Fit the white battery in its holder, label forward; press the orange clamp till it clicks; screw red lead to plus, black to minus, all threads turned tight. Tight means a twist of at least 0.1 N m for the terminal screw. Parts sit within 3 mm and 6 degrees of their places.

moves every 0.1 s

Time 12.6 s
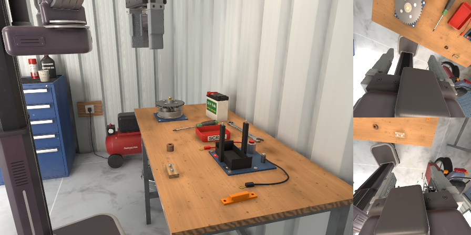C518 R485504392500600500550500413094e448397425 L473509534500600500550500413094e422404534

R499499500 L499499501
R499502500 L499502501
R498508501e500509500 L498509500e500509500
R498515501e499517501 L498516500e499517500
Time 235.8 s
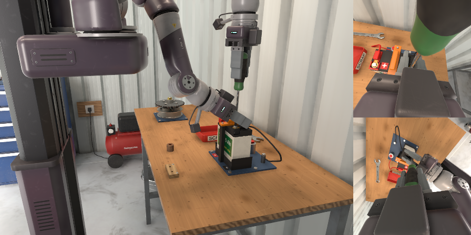C518 R545525424500600501435500424030e507414403 L553559425582553520524500403021e483468436

R499502499498557500500
R498501499498552500500
R498499498499530500500
R498496499499503500500
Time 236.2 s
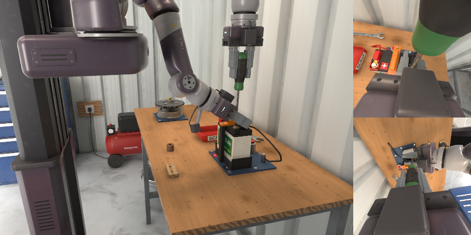C518 R545525424500600500402500480030e507413403 L554559425582553520524500403021e483468436

R499495500499472500500
R498496501500450500500
R498498501500440500500
R499499500500438500500
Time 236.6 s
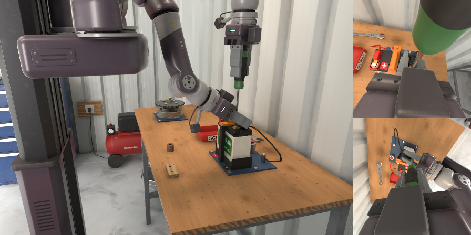C518 R544524424500600499438500422030e506413403 L553559425582553520524500403021e483467436

R499499501500438501500
R499499501500438501500
R498499501500437500500
R498499501501437500500
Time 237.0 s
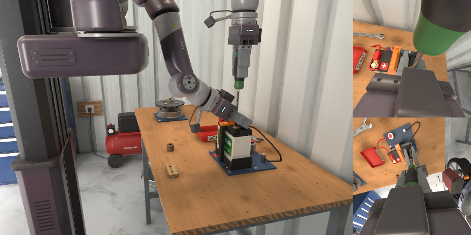C518 R544525424500600499523499403030e507413404 L554559425582553520524500403021e483468436

R498499501501437500500
R498499500500438500500
R498499500500438500500
R498499501500438500500
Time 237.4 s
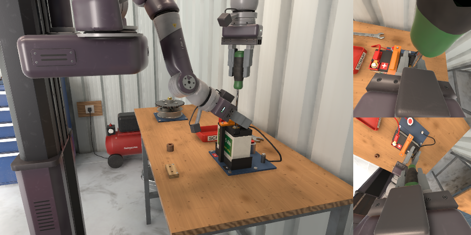C518 R544525424500600500590500457030e506413404 L554559425582553520524500403021e483468436

R498499501500437500500
R498500500500441500500
R498500500501462500500
hold
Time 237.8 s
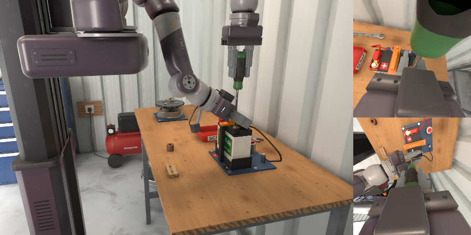C518 R544525424500600500598500520030e507413404 L554559425582553520524500403021e483468436

R499498501500498499500
hold
hold
R498501500500499500500
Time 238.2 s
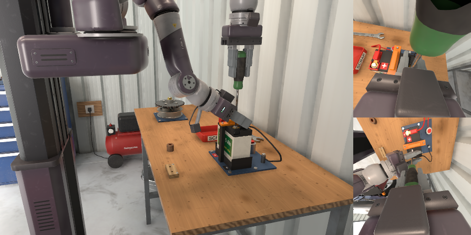C518 R544525424501600500597499522030e506413404 L554559425582553520524500403021e483468436

hold
R500501501
R502501501
R504501502
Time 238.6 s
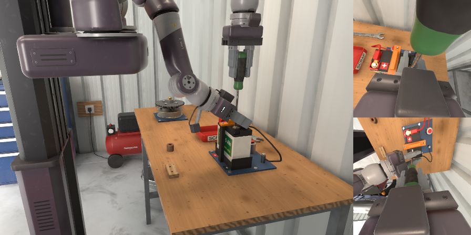C518 R544525424499600500597501523030e507413404 L553559425582553520524500403021e483468436

R504501502
R501502501
R497504500501500498500
hold
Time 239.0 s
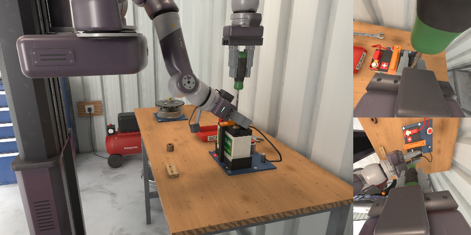C518 R544525424500600500597500523030e507413404 L553559425582553520524500403021e483468436

hold
hold
R499501500
R498498500
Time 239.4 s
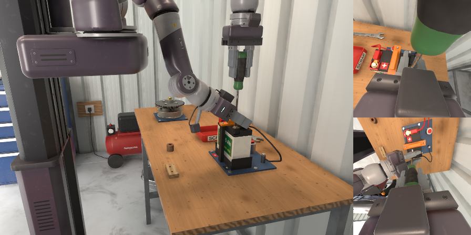C518 R544525424500600501597500523030e507413404 L554559425582553520524500403021e483468436

R499498501
R501498502
R501500501
R499501501
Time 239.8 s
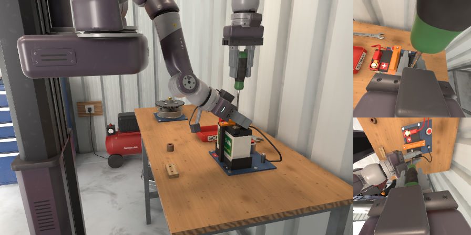C518 R545525424500600501597500523030e507413404 L554559425582553520524500403021e483468436

R497501500
R494501499
R493501499
R492501499
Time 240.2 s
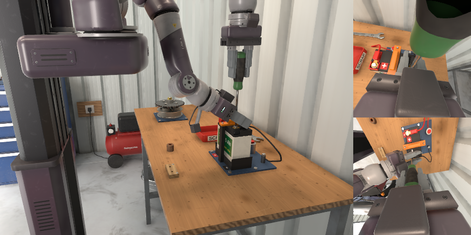C518 R544525424502600501597498523030e506412403 L554559425582553520524500403021e483468436

R497502500
R501503501
hold
hold
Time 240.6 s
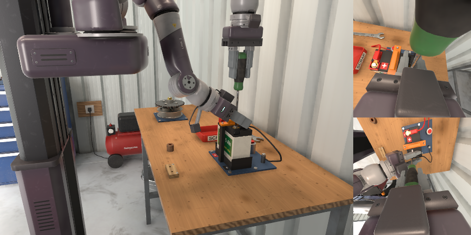C518 R544526424500600501597500523030e507413404 L554559425582553520524500403021e483468436

hold
hold
hold
hold
R499502500500522500500
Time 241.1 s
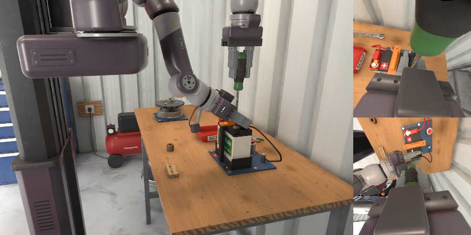C518 R544526424500600501598500521030e507413404 L553559425582553520524500403021e483468436

R499502500500545500500
R499502500500556500500
R499502500499556500500
R500502500499556500500
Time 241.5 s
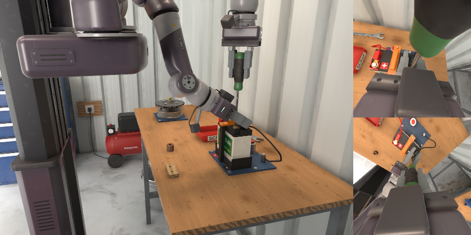C518 R544526424500600501584500446030e507413404 L553559425582553520524500403021e483468436

R500502500499557500500
R499502499499557499500
R499502499499557499500
R499502499499557500500
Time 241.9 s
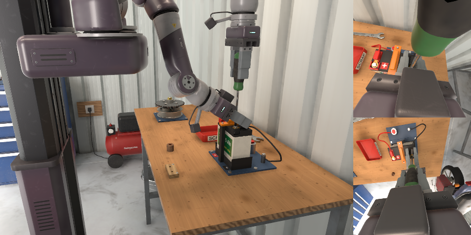C518 R544526424500600501520501402030e507413404 L553559425582553520524500403021e483468436

R500502499499557500500
R499502499499556500500
R499502498498556500500
R498502498498557500500
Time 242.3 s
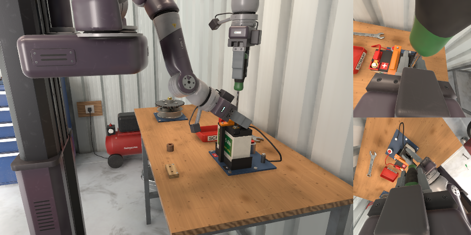C518 R545526424500600501443500418030e508413404 L553559425582553520524500403021e483468436

R498502498498557500500
R498502498498557500500
R498502498498552500500
R498499498498530500500
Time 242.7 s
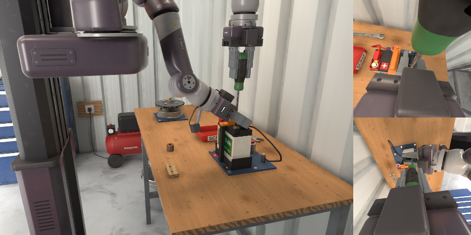C518 R545526424500600501404500472030e508413404 L553559425582553520524500403021e483468436

R498496499499503500500
R498496500499472500500
R498497500500450501500
R498498501500440501500
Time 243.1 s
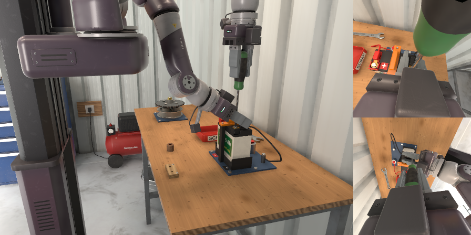C518 R544525423499600500422499437030e507413404 L554559425582553520524500403021e483467436

R499499501500438500500
R499499501500438500500
R498499500500438500500
R498499501501437500500
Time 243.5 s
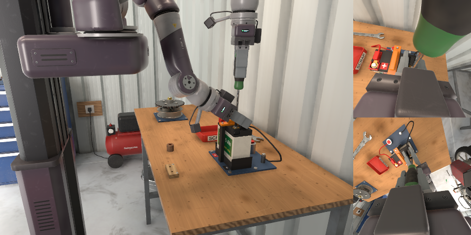C518 R544525424500600499500499400030e507413404 L554559425582553520524500403021e483468436

R498499501501437500500
R498499501500438500500
R498499501500438500500
R498499501500437500500
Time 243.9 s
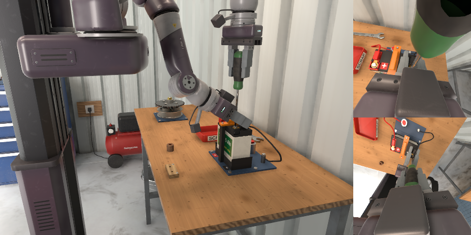C518 R544525424500600500578500438030e507412404 L554559425582553520524500403021e483468436

R498499500500437500500
R498499500500437500500
R498499500500442500500
R498499500500463500500
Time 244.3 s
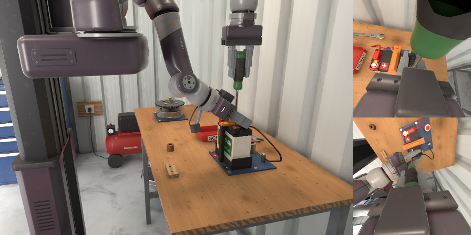C518 R544525424500600500599500517030e507412404 L554559425582553520524500403021e483468436

R499499501500485500500
hold
hold
R498500501
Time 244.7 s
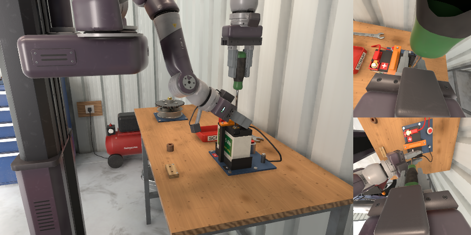C518 R544525424500600500597500523030e507412404 L554559425582553520524500403021e483468436

R498501501501500499500
R500501501
R503501502
R505501502
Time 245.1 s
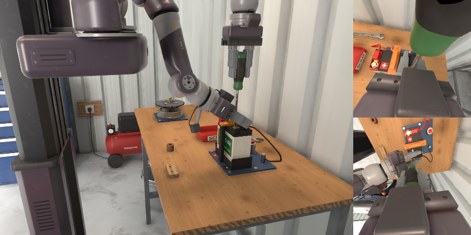C518 R544525424499600500597501523030e507413404 L553559425582553520524500403021e483468436

R505501502
R501503502
R498504501
R497504500
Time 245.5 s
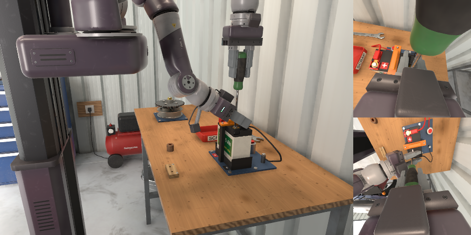C518 R544525424500600500597500523030e508413404 L553559425582553520524500403021e483468436

hold
R500504501
hold
hold
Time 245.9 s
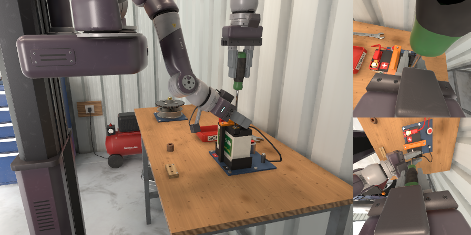C518 R544525424500600500597500523030e507413404 L553559425582553520524500403021e483468436

R499501501
R498498500
R500498501
R502498501
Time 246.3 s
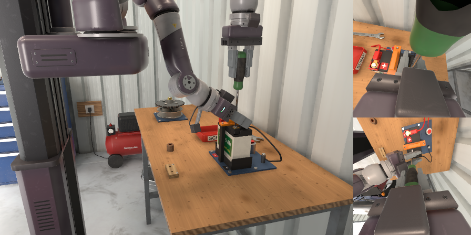C518 R544525424501600501597499523030e507412403 L554559425582553520524500403021e483468436

R501500501
R499501501
R496501500
R494501500
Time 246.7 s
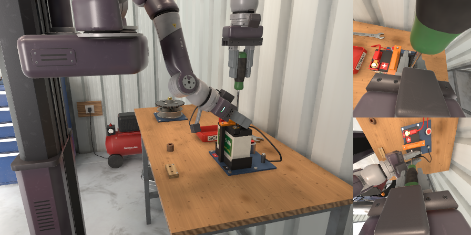C518 R545525424501600501597499523030e507413404 L554559425582553520524500403021e483468436

R493501499
R493501499
R496502500
R501503501
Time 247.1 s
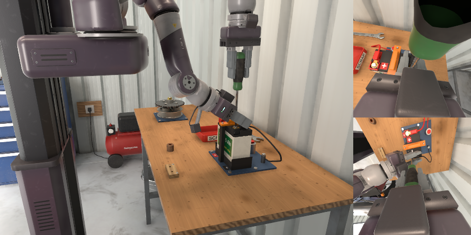C518 R544526424502600501597498523030e506412403 L554559425582553520524500403021e483468436

R501503501
hold
hold
R499502500
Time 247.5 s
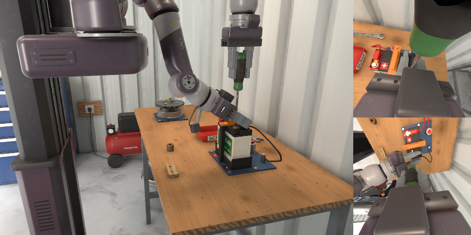C518 R544526424501600501597499523030e507413404 L553559425582553520524500403021e483468436

R499502500500504500500
R499502500500522500500
R499502501500543500500
R500502501500554500500
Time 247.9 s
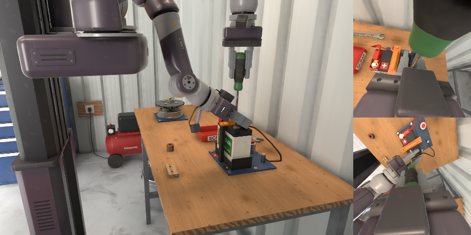C518 R544526424501600501599499483030e507413404 L553559425582553520524500403021e483468436

R500502500500556500500
R500502500500556500500
R500502500500557500500
R500502500500557500500
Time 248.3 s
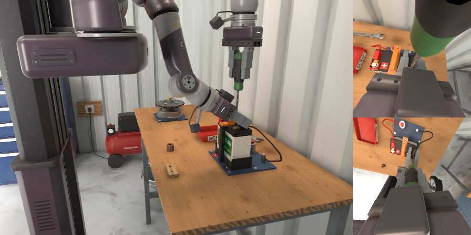C518 R544526424500600501565500424030e508413404 L553559425582553520524500403021e483468436

R499502499500557500500
R499502499499557500500
R499502500499557500500
R499502499499556500500
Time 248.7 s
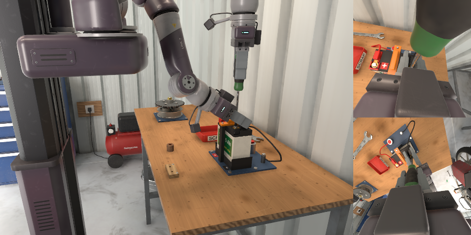C518 R545526424500600500479500402030e508413404 L553559425582553520524500403021e483468436

R499502499499556500500
R499502499499557500500
R499502499499557500500
R498502499499557500500
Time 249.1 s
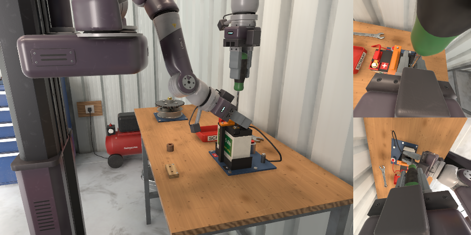C518 R545526424500600501415500447030e508413404 L553559425582553520524500403021e483468436

R498502499499552500500
R498499499499530500500e497502499
R498496499499503500500
R499496500499473500500
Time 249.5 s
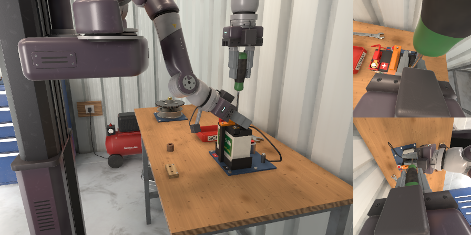C518 R545525423500600500404500473030e507413403 L554559425582553520524500403021e483468436

R499496501500451500500
R499498501500440500500
R499499501500438500500
R498499501500438500500
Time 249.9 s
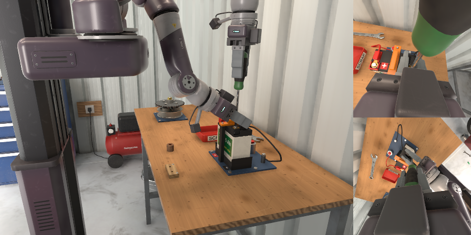C518 R545525424500600500457500410030e507413404 L554559425582553520524500403021e483468436

R498499501500438500500
R498499501500437500500
R498499501500437500500
R498499501500437500500
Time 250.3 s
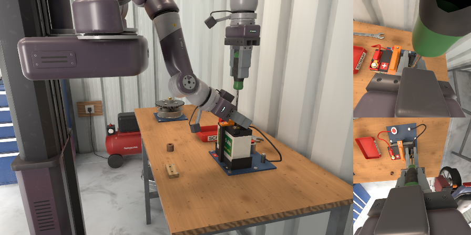C518 R544525424500600500543500410030e506413404 L554559425582553520524500403021e483468436

R499499500500437500500
R499499500500438500500
R498499500501438500500
R497499501501437500500
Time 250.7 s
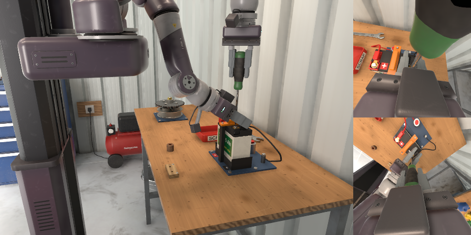C518 R544525424500600501597500478030e507413403 L554559425582553520524500403021e483468436

R497499500500441499500
R498499500500462499500
hold
hold
